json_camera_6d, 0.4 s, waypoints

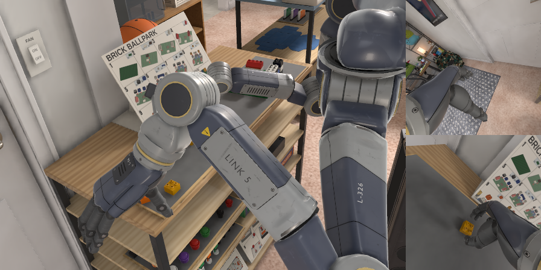R -43 -10 1191, 9 79 61, -86 -25 45, 48, tips 15 15 124, 23 78 126, 6 78 125, -10 40 66, -21 39 59. L -113 137 599, 8 79 60, 95 -26 20, 96, tips 15 12 123, 21 -106 124, 4 -106 125, -13 -107 122, -28 -104 102. Base. Camera 755, -9 -79 -60
{"right": {"position": [-0.043, -0.010, 1.191], "rotation": [-0.508, 0.558, -0.656, -0.857, -0.252, 0.449], "gripper": 0.048, "thumb": [0.015, 0.015, 0.124], "index": [0.023, 0.078, 0.126], "middle": [0.006, 0.078, 0.125], "ring": [-0.010, 0.040, 0.066], "little": [-0.021, 0.039, 0.059]}, "left": {"position": [-0.113, 0.137, 0.599], "rotation": [-0.314, -0.555, 0.771, 0.946, -0.255, 0.201], "gripper": 0.096, "thumb": [0.015, 0.012, 0.123], "index": [0.021, -0.106, 0.124], "middle": [0.004, -0.106, 0.125], "ring": [-0.013, -0.107, 0.122], "little": [-0.028, -0.104, 0.102]}, "base": [0.000, 0.000, 0.000]}

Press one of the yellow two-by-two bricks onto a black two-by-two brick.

{"right": {"position": [-0.042, 0.005, 1.203], "rotation": [-0.509, 0.557, -0.656, -0.857, -0.254, 0.449], "gripper": 0.035, "thumb": [0.015, 0.021, 0.124], "index": [0.023, 0.070, 0.126], "middle": [0.006, 0.071, 0.125], "ring": [-0.010, 0.040, 0.065], "little": [-0.021, 0.039, 0.059]}, "left": {"position": [-0.113, 0.137, 0.599], "rotation": [-0.314, -0.554, 0.771, 0.946, -0.255, 0.201], "gripper": 0.096, "thumb": [0.015, 0.012, 0.123], "index": [0.021, -0.106, 0.124], "middle": [0.004, -0.106, 0.125], "ring": [-0.013, -0.107, 0.122], "little": [-0.028, -0.104, 0.102]}, "base": [0.000, 0.000, 0.000]}
